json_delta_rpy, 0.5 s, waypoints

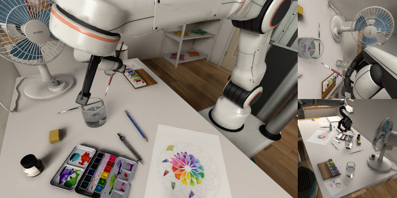R 558 -183 203, -65 -37 -66, 51 -86 -2, 0, tips 24 56 155, 27 77 156, 9 64 89, -15 61 80, -31 57 75. Base. Camera 686 247 436, -41 -66 -63, -87 48 7

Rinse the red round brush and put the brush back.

{"arm": {"position": {"x": 26.7, "y": -22.4, "z": -21.3}, "rotation": {"roll": -1.6, "pitch": 1.3, "yaw": 0.6}, "thumb": {"thumb_x": 1.6, "thumb_y": 5.2, "thumb_z": -3.0}, "index": {"index_x": 0.9, "index_y": -5.1, "index_z": -2.7}, "ring": {"ring_x": 0.6, "ring_y": 0.0, "ring_z": 0.2}, "little": {"little_x": 0.8, "little_y": 0.0, "little_z": 0.4}}, "base": {"forward": 0.0, "left": 0.1, "turn_left": 0.0}}
